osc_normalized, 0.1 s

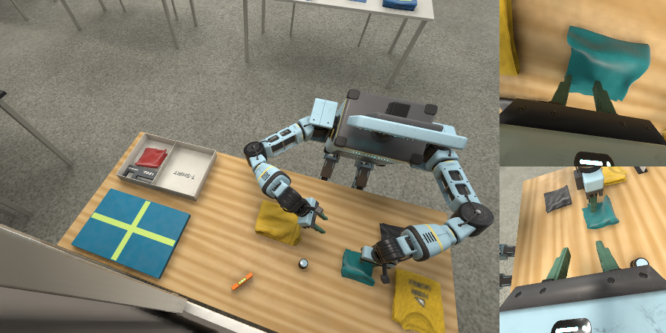R 524 -136 155, 2 75 -66, 100 -2 1, 49. L 580 88 34, -1 1 -100, -1 -100 -1, 40. Base. Camera 939 -294 1136, -51 -18 -84, -31 95 -2

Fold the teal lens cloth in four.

[0.000, 0.000, 0.000, 0.000, 0.000, 0.000, 0.11, 0.000, 0.000, -0.017, 0.000, 0.000, 0.000, 0.26, 0.000, 0.000, 0.000]
